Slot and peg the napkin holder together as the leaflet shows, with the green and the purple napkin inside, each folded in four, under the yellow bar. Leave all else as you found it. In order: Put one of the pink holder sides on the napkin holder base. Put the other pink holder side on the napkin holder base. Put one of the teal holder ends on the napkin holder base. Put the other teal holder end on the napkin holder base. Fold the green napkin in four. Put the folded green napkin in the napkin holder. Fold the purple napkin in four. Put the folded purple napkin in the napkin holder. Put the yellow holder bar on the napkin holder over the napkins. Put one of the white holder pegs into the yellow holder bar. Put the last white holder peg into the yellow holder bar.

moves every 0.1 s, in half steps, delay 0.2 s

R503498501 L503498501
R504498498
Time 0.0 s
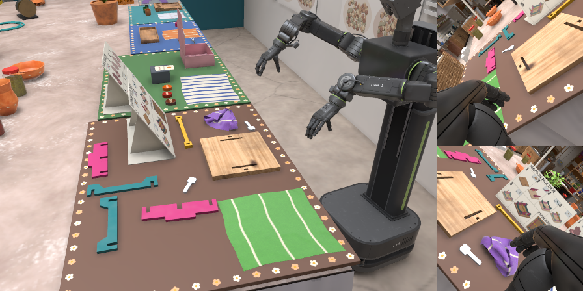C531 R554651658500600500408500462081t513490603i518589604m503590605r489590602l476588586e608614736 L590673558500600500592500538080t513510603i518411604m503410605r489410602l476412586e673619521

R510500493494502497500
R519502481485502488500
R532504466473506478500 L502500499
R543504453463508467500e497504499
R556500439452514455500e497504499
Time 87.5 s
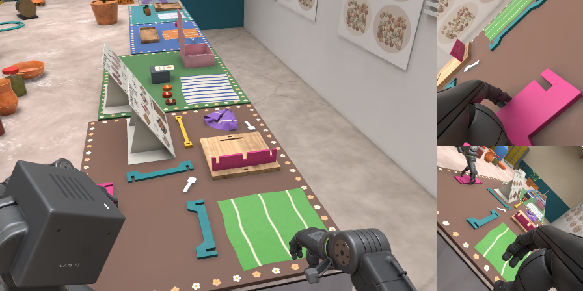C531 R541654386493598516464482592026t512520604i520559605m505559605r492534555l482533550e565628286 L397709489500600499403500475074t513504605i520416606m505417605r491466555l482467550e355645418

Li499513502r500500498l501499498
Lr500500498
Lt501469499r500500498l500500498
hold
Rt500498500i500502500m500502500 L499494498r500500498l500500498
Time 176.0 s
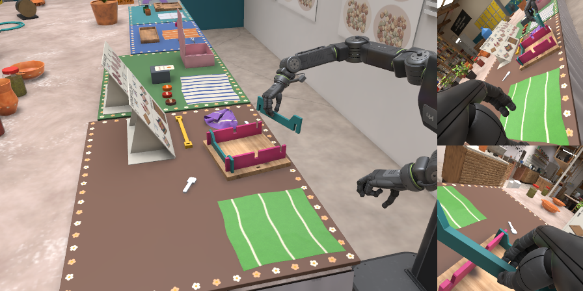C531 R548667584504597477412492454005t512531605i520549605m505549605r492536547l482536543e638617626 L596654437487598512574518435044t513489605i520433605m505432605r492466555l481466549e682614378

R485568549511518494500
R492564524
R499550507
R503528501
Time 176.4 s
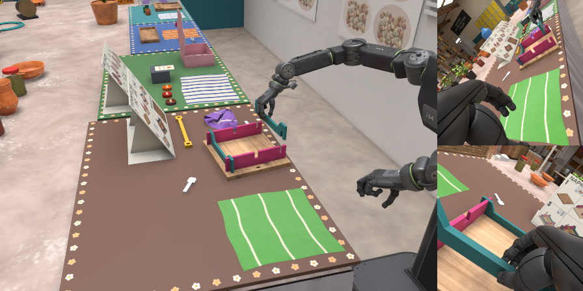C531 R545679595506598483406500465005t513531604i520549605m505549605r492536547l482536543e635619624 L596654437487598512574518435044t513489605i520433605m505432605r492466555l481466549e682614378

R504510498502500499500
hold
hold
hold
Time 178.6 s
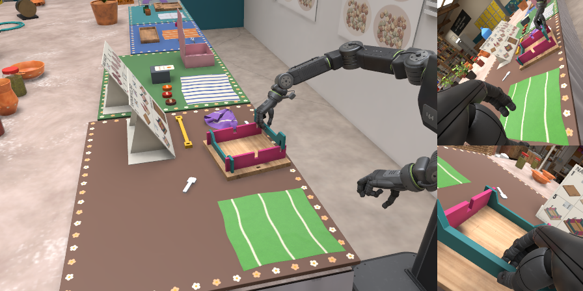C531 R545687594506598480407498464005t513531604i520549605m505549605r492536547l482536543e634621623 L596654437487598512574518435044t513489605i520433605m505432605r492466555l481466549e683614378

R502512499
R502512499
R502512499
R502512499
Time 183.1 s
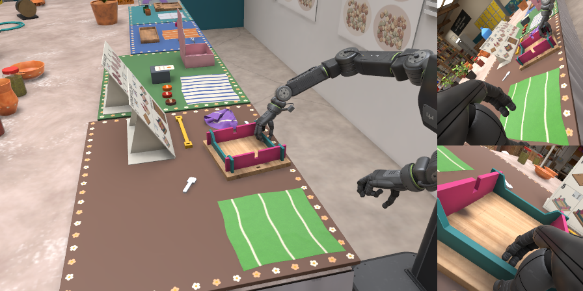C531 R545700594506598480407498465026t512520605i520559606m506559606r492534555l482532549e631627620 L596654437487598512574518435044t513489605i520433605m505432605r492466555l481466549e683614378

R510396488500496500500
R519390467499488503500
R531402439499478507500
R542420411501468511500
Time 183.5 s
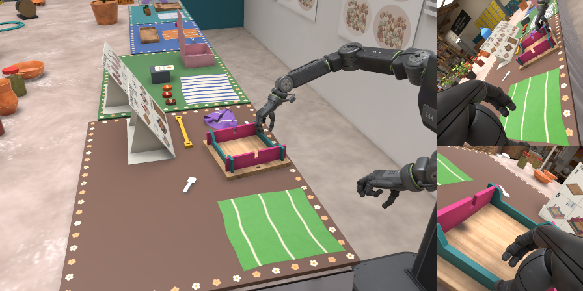C531 R546688593506598481407498463026t512520605i520559606m506559606r492534555l482533550e633623623 L596654437487598512574518435044t513489605i520433605m505432605r492466555l481466549e683614378

R549436395502462512500
R552446387501460511500
R555450386499458512500
R555452384499458512500
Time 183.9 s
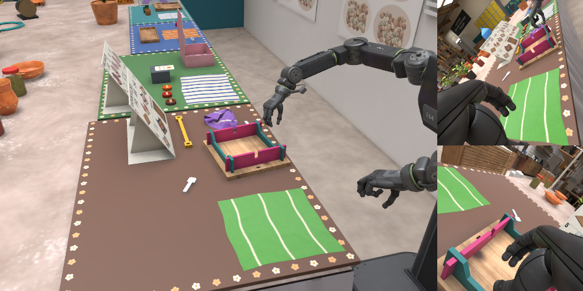C531 R552674578503598483416493447026t512520605i520559606m506559606r492534556l482533550e638618626 L596654436487598512574518435044t513489605i520433605m505432605r492466555l481466549e683614378

R555450384500458513500
R555452384500458513500
R555450384500458513500
R555452386499458512500e463498481
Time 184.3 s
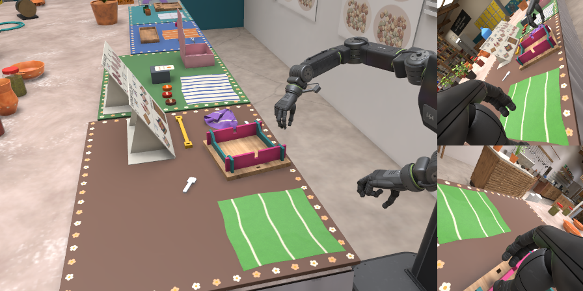C531 R562665556499599484434487426026t512520605i520559606m506559606r492534556l482533550e637617625 L596654436487598512574518435044t513489605i520433605m505432605r492466555l481466549e683614378

R555452386499460512500e458502476
R550456397501464511500e458504475
R543464417500470509500e463506476
R530476444499478507500
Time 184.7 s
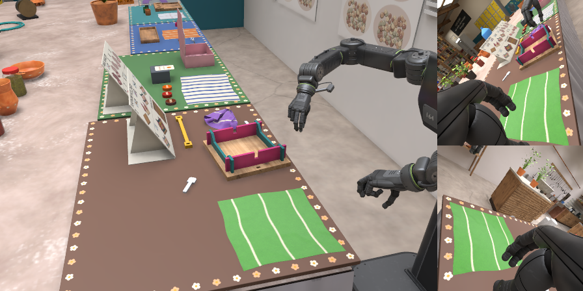C531 R570657539496599484452484414026t512520605i520559606m506559606r492534556l482533550e632617623 L596654436487598512574518435044t513489605i520433605m505432605r492466555l481466549e683614378

R517486471
hold
hold
hold
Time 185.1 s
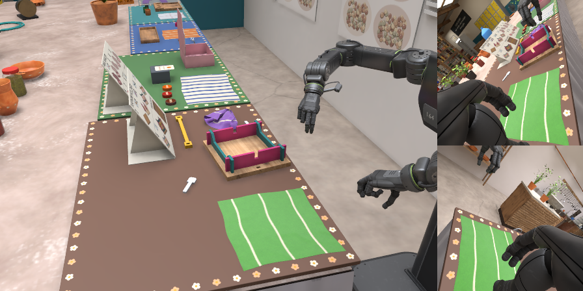C531 R575654529494598484464483408026t512520605i520559606m506559606r492534556l482533550e627618619 L596654436487598512574518435044t513489605i520433605m505432605r492466555l481466549e683614378

hold
hold
R503500501
R501502502
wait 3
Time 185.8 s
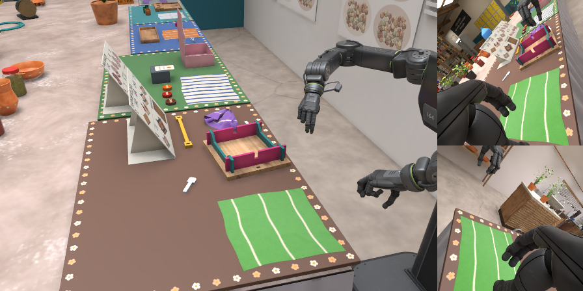C531 R575654529494598483464482408026t512520605i520559606m506559606r492534556l482533550e627618619 L596654436487598512574518435044t513489605i520433605m505432605r492466555l481466549e683614378

R503498501 B501500500
B508500499
B521500498
B533500497
B539500497
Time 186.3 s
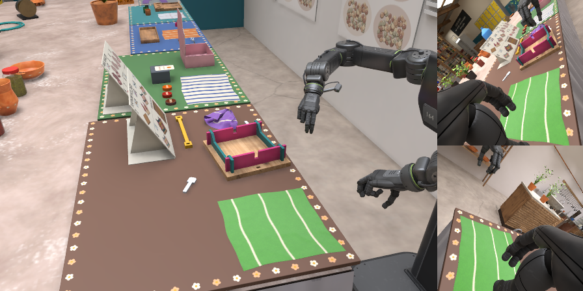C531 R574653529493598483464482409026t512520605i520559606m506559606r492534556l482533550e626618619 L596653436486598512573518435044t513489605i520433605m505432605r492466555l481466549e681614378

B537499497
B527499498
hold
hold
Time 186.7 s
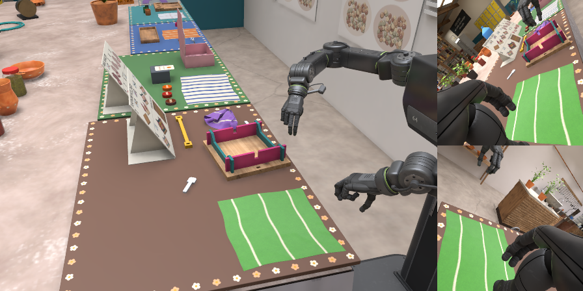C531 R558654527494598484463482409026t512520605i520559606m506559606r492534556l482533550e612618616 L579654433487598512573517434044t513489605i520433605m505432605r492466555l481466549e665614375

hold
hold
hold
hold
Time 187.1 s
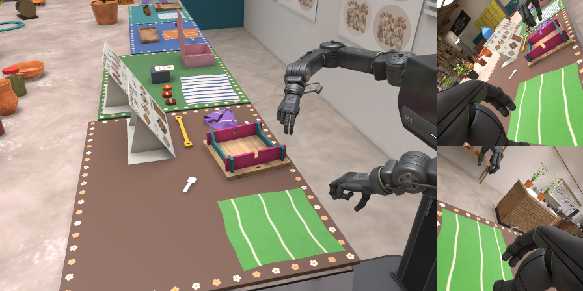C531 R558653527493598483463482409026t512520605i520559606m506559606r492534556l482533550e610618617 L578653434486598512573518434044t513489605i520433605m505432605r492466555l481466549e663613374

hold
hold
hold
hold
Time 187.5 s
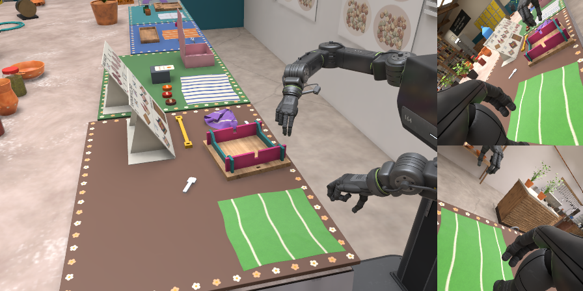C531 R556654527494598483463482409026t512520605i520559606m506559606r492534556l482533550e610618616 L576654433487598512573518434044t513489605i520433605m505432605r492466555l481466549e663614374

hold
R488518490502508499500t500499500i500501500m499501500 L488514504499492498500t500503500i500497500m500497500
R476536479504518498500t500493500i500507500m499507500 L478528509498482496500
R462558466506530495500t500488500i500512500m500512500 L463548515497472495500
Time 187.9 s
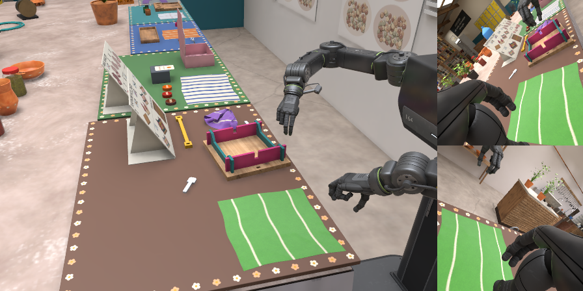C531 R556654527493598483463482409026t512520605i520559606m506559606r492534556l482533550e609618616 L577654433487598512573518434044t513489605i520433605m505432605r492466555l481466549e662614374

R451574458508538494500 L451560519496466493500
R446582452510542493500t500494499 L444568522496462493500
R445584450510544493500 L442570523495460491500
R444584448508544494500 L442570523496460493500
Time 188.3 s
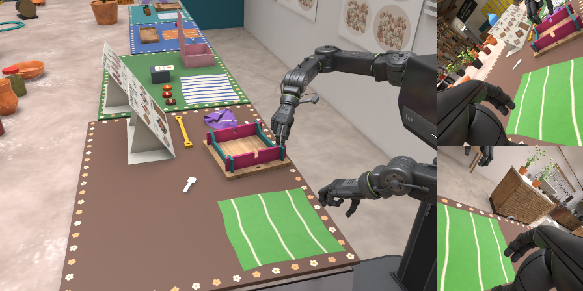C531 R549664521495599488447487416048t512509605i520570606m505570606r492534556l482533550e601624608 L570663436490599508584513447049t513492605i520430605m505430605r492466555l481466549e653617377

R445586450509546495500 L441570521496458493500
R443588451509544495500 L443572521496458493500
R446590452509542495500 L441572521495458491500
R455588460507536496500e469544419 L444576522495460491500e428540556
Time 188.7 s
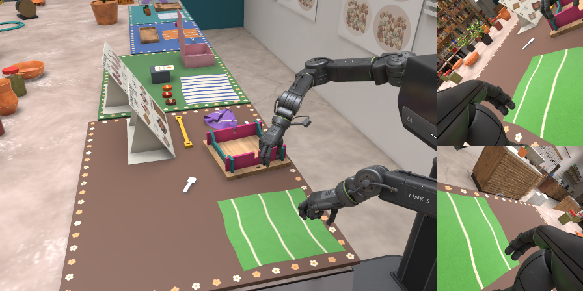C531 R539679513498600495426495433050t512508604i520571606m506571606r492534556l482533550e592633595 L560675439494600504595507468049t513492605i520430605m505430605r492466555l481466549e640623383

R468584469505528497500 L446578521496462493500e431538558
R483574484 L457578518495468496500e445542555
R495564494503508501500 L469574514496476497500e461542547
R500540500 L484566508
